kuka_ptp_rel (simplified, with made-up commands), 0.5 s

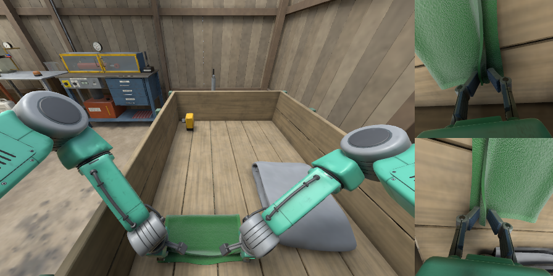R joints 87 19 47 124 -130 -61 30, 308 -129 589, 14 0 -99, 99 0 14, 16. L joints 99 10 32 126 -133 -46 43, 310 156 589, 13 0 -99, -99 1 -13, 16. Torso joints 191. Base. Camera 131 0 1211, 82 1 -58, 1 -100 0

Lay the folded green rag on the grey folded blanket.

R: PTP_REL {A1 0.36, A2 0.09, A3 0.10, A4 0.47, A5 0.37, A6 -0.10, A7 0.01}
R: GRIP(66.3)
L: PTP_REL {A1 0.02, A2 0.25, A3 0.16, A4 1.01, A5 -0.88, A6 -1.06, A7 0.90}
L: GRIP(66.5)
